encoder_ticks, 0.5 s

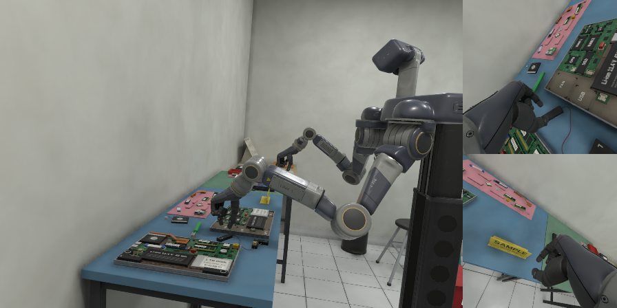R joints 86 50 -59 109 47 -90 9, 432 -428 152, 0 0 -100, 98 -20 0, 6, tips 15 32 124, 15 61 126, 6 44 74, -10 40 66, -22 39 60. L joints 33 44 -40 75 43 -74 -22, 608 205 58, 1 -2 -100, -86 50 -2, 11, tips 15 -29 125, 15 -65 126, 6 -44 72, -10 -40 65, -21 -39 59. Torso joints 603. Base. Camera 431 1204 404, 17 -98 -11, -98 -18 7
3022,2622,1382,3288,2588,1029,2152,6,15,32,124,15,61,126,6,44,74,-10,40,66,-22,39,60,2422,2550,1595,2902,2533,1207,1802,11,15,-29,125,15,-65,126,6,-44,72,-10,-40,65,-21,-39,59,603,0,0,2048

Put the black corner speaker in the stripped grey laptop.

3021,2622,1382,3290,2588,1028,2154,6,15,31,125,15,61,126,6,44,74,-10,40,65,-21,39,60,2422,2552,1596,2902,2535,1205,1802,11,15,-28,125,15,-65,126,6,-44,74,-10,-40,65,-21,-39,60,603,0,2,2048
